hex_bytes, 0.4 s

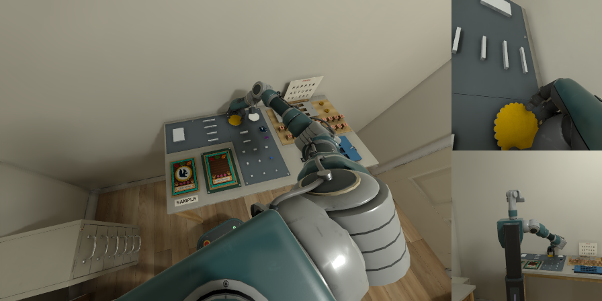R 54 642 567, -1 100 0, -95 -1 30, 36, tips 15 12 125, 15 83 126, 7 43 66, -9 40 59, -21 40 53. Base. Head -28 60. Camera 667, 0 87 49, 100 0 0

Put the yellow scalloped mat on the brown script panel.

7FC8017817FB7E8806C6A80080080080080080080080E7DD7F58107EE7FE80F7E8800800800800800
